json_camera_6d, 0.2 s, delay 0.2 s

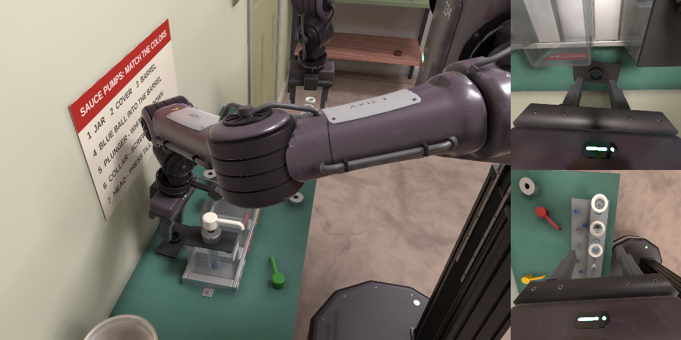R 141 -180 1092, 1 65 76, 100 5 -6, 69. L -178 120 867, -16 72 67, -33 60 -73, 43. Base. Camera 1434, 0 -77 -63
{"right": {"position": [0.141, -0.180, 1.092], "rotation": [0.077, -0.755, 0.651, 0.997, 0.049, -0.060], "gripper": 0.069}, "left": {"position": [-0.178, 0.120, 0.867], "rotation": [0.930, 0.339, -0.139, -0.328, 0.599, -0.730], "gripper": 0.043}, "base": [0.000, 0.000, 0.000]}

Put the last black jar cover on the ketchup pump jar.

{"right": {"position": [0.141, -0.180, 1.092], "rotation": [0.077, -0.755, 0.651, 0.997, 0.049, -0.060], "gripper": 0.069}, "left": {"position": [-0.177, 0.137, 0.881], "rotation": [0.930, 0.342, -0.138, -0.327, 0.592, -0.736], "gripper": 0.043}, "base": [0.000, 0.000, 0.000]}
